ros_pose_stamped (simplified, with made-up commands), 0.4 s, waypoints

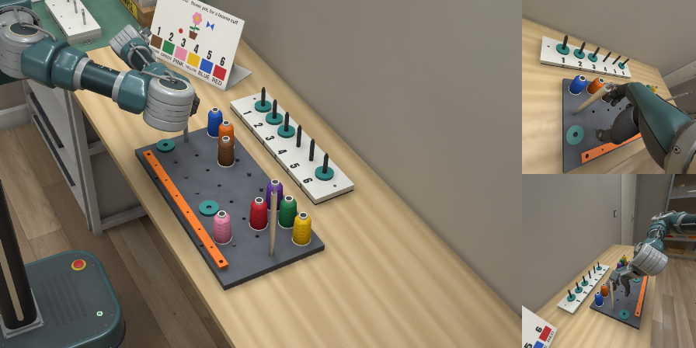R 412 -136 963, 0 1 -100, 84 -55 0, 59, tips 15 10 125, 24 83 125, 6 83 125, -10 40 66, -21 40 59. Base. Camera -129 -1621 2140, 35 66 -67, 89 -45 2
pose: {position: {x: 0.4123, y: -0.1361, z: 0.9630}, orientation: {x: -0.880, y: -0.476, z: -0.002, w: 0.002}}
gripper: {position: 0.0585}
thumb: {thumb_x: 0.0151, thumb_y: 0.0098, thumb_z: 0.1247}
index: {index_x: 0.0240, index_y: 0.0832, index_z: 0.1252}
middle: {middle_x: 0.0064, middle_y: 0.0835, middle_z: 0.1254}
ring: {ring_x: -0.0098, ring_y: 0.0401, ring_z: 0.0657}
little: {little_x: -0.0214, little_y: 0.0396, little_z: 0.0592}
base: {forward: 0.0000, left: 0.0000, turn_left: 0.000}

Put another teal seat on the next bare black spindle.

pose: {position: {x: 0.3865, y: -0.1096, z: 0.9242}, orientation: {x: -0.883, y: -0.470, z: 0.002, w: 0.002}}
gripper: {position: 0.0586}
thumb: {thumb_x: 0.0152, thumb_y: 0.0100, thumb_z: 0.1247}
index: {index_x: 0.0240, index_y: 0.0833, index_z: 0.1251}
middle: {middle_x: 0.0063, middle_y: 0.0836, middle_z: 0.1255}
ring: {ring_x: -0.0099, ring_y: 0.0401, ring_z: 0.0659}
little: {little_x: -0.0212, little_y: 0.0396, little_z: 0.0588}
base: {forward: 0.0002, left: 0.0000, turn_left: 0.000}
